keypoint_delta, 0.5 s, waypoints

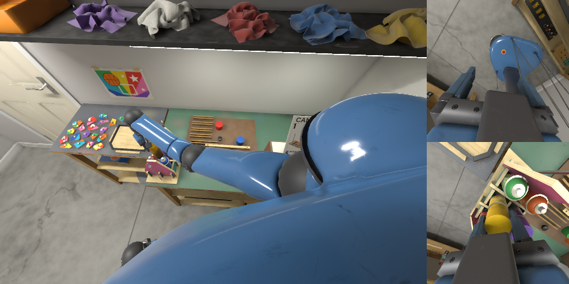R -323 704 417, 0 100 -1, 75 0 66, 49. L -260 856 -47, 0 100 0, 86 0 51, 94. Base. Head -28 58. Camera 1741, 0 85 53, 100 0 0

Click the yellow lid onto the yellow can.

R500522500504499504497499497 L500500500 B500500500 E500500
